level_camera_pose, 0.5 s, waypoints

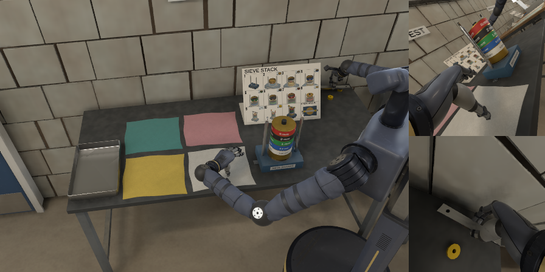R 718 1281 1750, -3 100 -2, 9 3 100, 20, tips 14 30 126, 23 65 126, 6 66 126, -10 43 56, -22 42 51. L 102 1247 1120, 38 82 43, -54 57 -61, 96, tips 15 12 123, 21 -106 124, 4 -106 125, -13 -107 122, -28 -104 102. Base. Camera 1324, -2 69 72, 100 3 0
R679820688497600498509503600020t500500500i500500500m500500500r500500500l500500500 L526812530538582543446557439096t500500500i500500500m500500500r500500500l500500500 B500500500

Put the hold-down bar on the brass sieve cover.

R688817675498600502509498600005t504531488i498485495m499486493
